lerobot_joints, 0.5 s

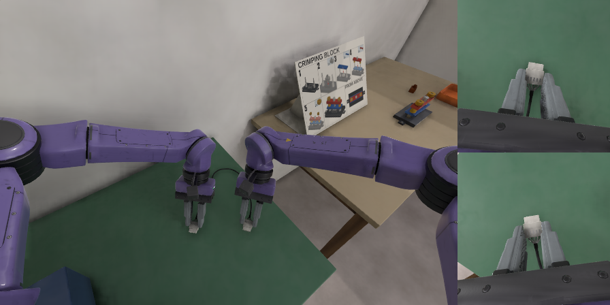R joints 96 24 71 94 96 97 -137, 389 -29 59, -50 10 -86, 20 98 0, 24. L joints 104 31 59 101 95 100 -158, 380 119 45, -52 3 -86, 7 100 0, 24. Torso joints 676. Base. Camera 130 6 610, 67 5 -74, 8 -100 0
{"right_j1.pos": 96.4, "right_j2.pos": 23.8, "right_j3.pos": 71.0, "right_j4.pos": 93.7, "right_j5.pos": 96.1, "right_j6.pos": 97.0, "right_j7.pos": -137.0, "right_grip.pos": 25, "left_j1.pos": 103.9, "left_j2.pos": 31.3, "left_j3.pos": 59.4, "left_j4.pos": 100.5, "left_j5.pos": 94.7, "left_j6.pos": 99.6, "left_j7.pos": -158.1, "left_grip.pos": 25, "t1.pos": 676.1, "forward.pos": 0.0, "left.pos": 0.0, "turn_left.pos": 0.0}

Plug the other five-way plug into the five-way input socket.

{"right_j1.pos": 102.9, "right_j2.pos": 32.5, "right_j3.pos": 79.7, "right_j4.pos": 100.1, "right_j5.pos": 102.4, "right_j6.pos": 95.4, "right_j7.pos": -112.0, "right_grip.pos": 0, "left_j1.pos": 113.8, "left_j2.pos": 41.3, "left_j3.pos": 64.9, "left_j4.pos": 102.7, "left_j5.pos": 101.9, "left_j6.pos": 106.2, "left_j7.pos": -142.6, "left_grip.pos": 0, "t1.pos": 676.1, "forward.pos": 0.2, "left.pos": 0.0, "turn_left.pos": 0.0}
